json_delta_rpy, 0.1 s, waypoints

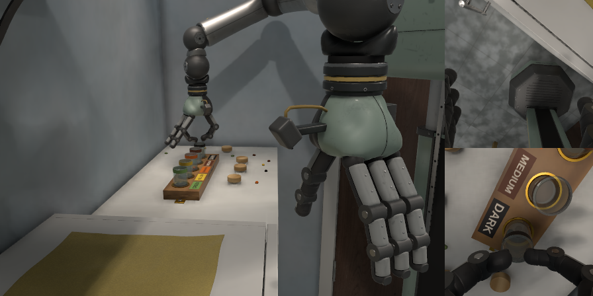R 283 -612 75, 0 0 -100, 100 4 0, 11, tips 0 -16 128, 23 95 135, 0 13 130, -23 96 135. L 432 219 169, 0 0 -100, 0 -100 0, 126, tips 0 76 145, 23 -74 147, 0 -74 147, -23 -74 147. Base. Camera 711 522 360, -40 -88 -25, -91 41 -2

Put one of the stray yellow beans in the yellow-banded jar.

{"right": {"position": {"x": -1.5, "y": -3.9, "z": 8.6}, "rotation": {"roll": 0.2, "pitch": 0.2, "yaw": 0.8}, "grip": 0.13, "thumb": {"thumb_x": 0.0, "thumb_y": -2.1, "thumb_z": 0.0}, "index": {"index_x": 0.0, "index_y": 4.8, "index_z": -4.0}, "middle": {"middle_x": 0.0, "middle_y": 3.1, "middle_z": 0.2}, "ring": {"ring_x": 0.0, "ring_y": 4.2, "ring_z": -3.6}}, "left": {"position": {"x": 0.0, "y": 0.0, "z": 0.6}, "rotation": {"roll": -0.1, "pitch": -0.1, "yaw": 0.0}}, "base": {"forward": -0.5, "left": -0.4, "turn_left": 0.0}}
